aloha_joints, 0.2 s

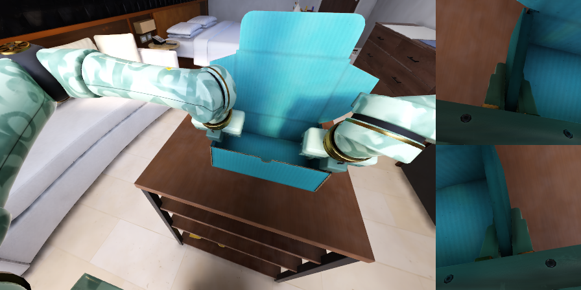R joints 136 34 -118 128 -131 82 -106, 509 -137 151, 53 -2 -85, -2 -100 1, 9. L joints 114 33 -95 121 97 -101 120, 530 98 149, 53 -2 -85, -3 -100 1, 9. Torso joints 219. Base. Head 16 46. Camera 198 22 453, 67 19 -72, 28 -96 0
[1.986, 0.584, -1.659, 2.115, 1.690, -1.761, 2.088, 0.08, 2.371, 0.602, -2.065, 2.234, -2.290, 1.430, -1.845, 0.08, 0.219, 0.000, 0.000, 0.000, 0.279, 0.800]

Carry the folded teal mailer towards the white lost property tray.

[1.983, 0.587, -1.660, 2.117, 1.684, -1.760, 2.087, 0.00, 2.370, 0.601, -2.067, 2.233, -2.287, 1.430, -1.851, 0.00, 0.219, 0.000, -0.058, 0.000, 0.279, 0.799]
